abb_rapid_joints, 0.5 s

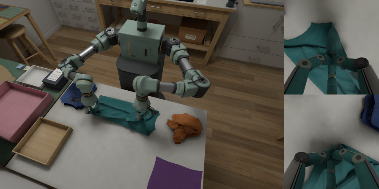R joints 76 34 -66 103 119 -130 -70, 538 -171 49, 19 -1 -98, -98 1 -19, 2, tips 0 -10 143, 7 5 142, -8 3 142. L joints 95 34 -81 106 -134 119 31, 516 143 114, 19 0 -98, 98 -1 19, 0, tips 0 9 143, 6 -5 142, -4 -1 140. Torso joints 261. Base. Camera 885 267 863, -56 -17 -81, -29 96 0
T_ROB_R: MoveAbsJ [76.2,34.2,-66.3,103.4,118.5,-129.9,-69.8], vmax, fine, tool0;
T_ROB_R: g_MoveTo 1.5;
T_ROB_R: Set_thumb [0.0,-9.8,143.2];
T_ROB_R: Set_index [6.6,4.7,142.1];
T_ROB_R: Set_middle [-7.8,3.2,142.0];
T_ROB_L: MoveAbsJ [94.7,33.9,-81.2,106.3,-134.1,118.9,31.0], vmax, fine, tool0;
T_ROB_L: g_MoveTo 0.0;
T_ROB_L: Set_thumb [0.0,8.9,142.6];
T_ROB_L: Set_index [6.0,-4.7,142.0];
T_ROB_L: Set_middle [-3.7,-1.0,140.4];
Set_torso [261.1];
Set_base [0.0,0.0,0.0];

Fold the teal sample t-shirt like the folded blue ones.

T_ROB_R: MoveAbsJ [71.7,37.1,-64.6,115.7,108.6,-128.6,-64.7], vmax, fine, tool0;
T_ROB_R: g_MoveTo 21.0;
T_ROB_R: Set_thumb [0.0,12.1,128.9];
T_ROB_R: Set_index [-19.2,-11.4,119.9];
T_ROB_R: Set_middle [18.3,-10.6,120.7];
T_ROB_L: MoveAbsJ [90.7,38.2,-80.8,125.5,-142.4,118.2,45.2], vmax, fine, tool0;
T_ROB_L: g_MoveTo 21.2;
T_ROB_L: Set_thumb [0.0,-11.9,128.5];
T_ROB_L: Set_index [-19.3,11.3,119.7];
T_ROB_L: Set_middle [19.3,11.6,120.4];
Set_torso [259.6];
Set_base [-0.1,0.2,0.0];
